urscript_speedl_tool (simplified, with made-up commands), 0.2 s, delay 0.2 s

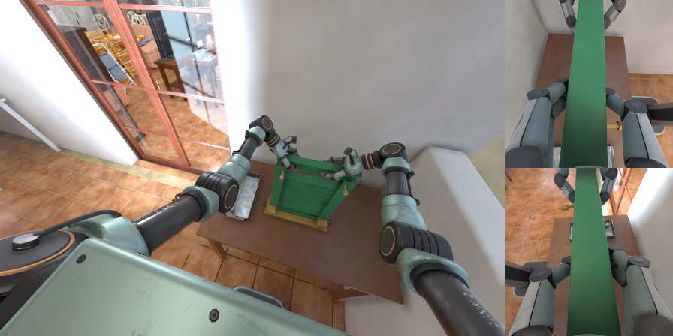R 303 555 452, -74 63 25, 31 -1 95, 14, tips 0 -14 145, 12 17 146, -12 17 146. L 192 556 487, 68 70 -21, -30 1 -95, 14, tips 0 13 145, 12 -18 146, -12 -18 146. Base. Head 17 50. Camera 981, 0 76 64, 100 0 0

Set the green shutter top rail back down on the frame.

right: speedl(in_tool([-0.036, -0.004, 0.027, 0.00, 0.00, 0.00]), a=5)
right: rq_move(255)
right: set_thumb([0.000, 0.000, 0.000])
right: set_index([0.000, 0.000, 0.000])
right: set_middle([0.000, 0.000, 0.000])
left: speedl(in_tool([-0.031, 0.002, 0.031, 0.00, 0.00, 0.00]), a=5)
left: rq_move(255)
left: set_thumb([0.000, 0.000, 0.000])
left: set_index([0.000, 0.000, 0.000])
left: set_middle([0.000, 0.000, 0.000])
set_base([0.000, 0.000, 0.00])
set_head([0.00, 0.00])
